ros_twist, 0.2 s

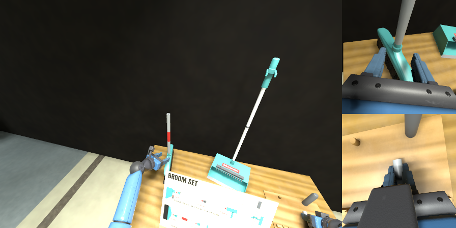R 389 -725 22, 52 -13 -85, -25 -97 0, 18. L 668 46 161, 68 -57 -46, -63 -77 2, 56. Base. Head 0 34. Camera 119 0 876, 82 0 -57, 0 -100 0

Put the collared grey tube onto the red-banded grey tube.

right_twist: {linear: {x: 0.001, y: 0.000, z: 0.019}, angular: {x: 0.00, y: 0.00, z: 0.00}}
right_gripper: {position: 0.000}
left_twist: {linear: {x: 0.000, y: 0.002, z: -0.001}, angular: {x: -0.04, y: 0.02, z: 0.00}}
left_gripper: {position: 0.056}
cmd_vel: {linear: {x: 0.000, y: 0.000}, angular: {z: 0.00}}
head: {pan: 0.00, tilt: 0.00}
